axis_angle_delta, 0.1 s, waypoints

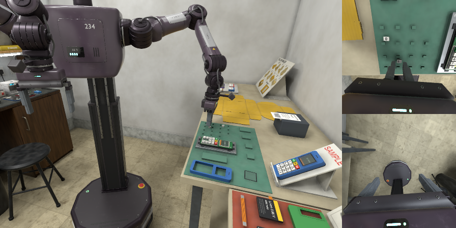R 370 -61 1058, 0 0 -100, 0 -100 0, 110. L 179 546 882, 0 0 -100, 86 -51 0, 20. Base. Camera 947 222 1276, -90 15 -40, 16 99 2

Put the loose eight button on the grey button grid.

right position: 0.0 0.0 0.0; rotation: 0.73 -0.69 -0.02 0.1
left position: -0.1 0.0 -0.8; gripper: 2.0
